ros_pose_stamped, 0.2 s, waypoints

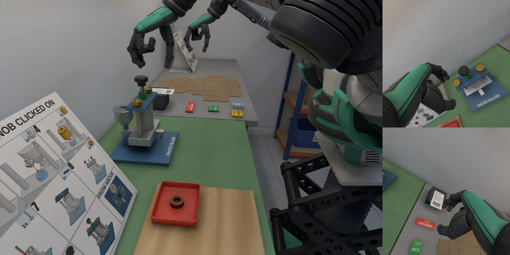R 547 -280 281, 1 0 -100, 100 -6 1, 42, tips 15 18 124, 24 76 126, 6 75 125, -10 40 66, -21 39 60. L 583 113 298, 2 -2 -100, -99 -11 -1, 52, tips 15 -13 124, 24 -80 125, 7 -80 125, -10 -41 64, -22 -40 58. Base. Camera 358 685 422, 19 -87 -46, -98 -22 2
right_pose: {position: {x: 0.5468, y: -0.2799, z: 0.2805}, orientation: {x: 0.726, y: 0.687, z: 0.002, w: 0.003}}
right_gripper: {position: 0.0424}
right_thumb: {thumb_x: 0.0146, thumb_y: 0.0179, thumb_z: 0.1244}
right_index: {index_x: 0.0240, index_y: 0.0756, index_z: 0.1255}
right_middle: {middle_x: 0.0062, middle_y: 0.0751, middle_z: 0.1248}
right_ring: {ring_x: -0.0103, ring_y: 0.0402, ring_z: 0.0657}
right_little: {little_x: -0.0211, little_y: 0.0388, little_z: 0.0600}
left_pose: {position: {x: 0.5828, y: 0.1133, z: 0.2977}, orientation: {x: 0.744, y: -0.668, z: 0.011, w: 0.001}}
left_gripper: {position: 0.0523}
left_thumb: {thumb_x: 0.0150, thumb_y: -0.0128, thumb_z: 0.1243}
left_index: {index_x: 0.0240, index_y: -0.0798, index_z: 0.1251}
left_middle: {middle_x: 0.0066, middle_y: -0.0803, middle_z: 0.1253}
left_ring: {ring_x: -0.0100, ring_y: -0.0415, ring_z: 0.0635}
left_little: {little_x: -0.0217, little_y: -0.0398, little_z: 0.0578}
base: {forward: 0.0000, left: 0.0000, turn_left: 0.000}

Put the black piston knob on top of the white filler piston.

right_pose: {position: {x: 0.5468, y: -0.2801, z: 0.2804}, orientation: {x: 0.726, y: 0.687, z: 0.002, w: 0.003}}
right_thumb: {thumb_x: 0.0147, thumb_y: 0.0179, thumb_z: 0.1244}
right_index: {index_x: 0.0239, index_y: 0.0756, index_z: 0.1255}
right_middle: {middle_x: 0.0061, middle_y: 0.0752, middle_z: 0.1248}
right_ring: {ring_x: -0.0105, ring_y: 0.0405, ring_z: 0.0657}
right_little: {little_x: -0.0207, little_y: 0.0387, little_z: 0.0600}
left_pose: {position: {x: 0.5546, y: 0.1352, z: 0.3004}, orientation: {x: 0.744, y: -0.668, z: 0.006, w: -0.002}}
left_gripper: {position: 0.0521}
left_thumb: {thumb_x: 0.0153, thumb_y: -0.0126, thumb_z: 0.1243}
left_index: {index_x: 0.0239, index_y: -0.0797, index_z: 0.1251}
left_middle: {middle_x: 0.0066, middle_y: -0.0804, middle_z: 0.1252}
left_ring: {ring_x: -0.0100, ring_y: -0.0414, ring_z: 0.0643}
left_little: {little_x: -0.0214, little_y: -0.0396, little_z: 0.0587}
base: {forward: 0.0002, left: 0.0000, turn_left: -0.001}
